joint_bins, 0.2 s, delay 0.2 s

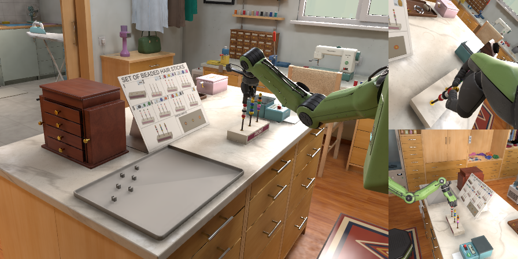R joints 46 42 71 -100 50, 552 -576 156, 0 0 -100, 22 -97 0, 2, tips 18 34 106, 18 57 108, 7 45 65, -10 42 58. Torso joints 711. Base. Camera 193 725 551, 38 -85 -36, -91 -42 4

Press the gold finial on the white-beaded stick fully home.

128 128 128 128 128 15 128 128 128 128 129 128 128 127 129 128 128 128 128 128 128 128
